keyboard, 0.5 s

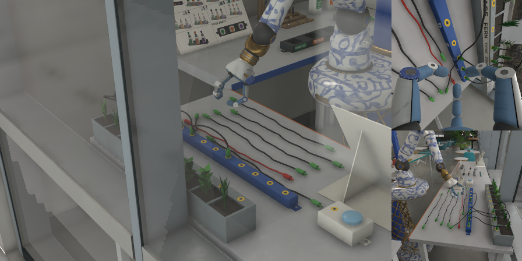R 40 867 1831, -57 80 -19, -81 -50 31, 35, tips 0 -26 133, 22 13 133, -22 13 132. Base. Camera 1013, -2 47 88, 100 5 0

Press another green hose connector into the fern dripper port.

> a19 r10 w38 i5 q5 l9
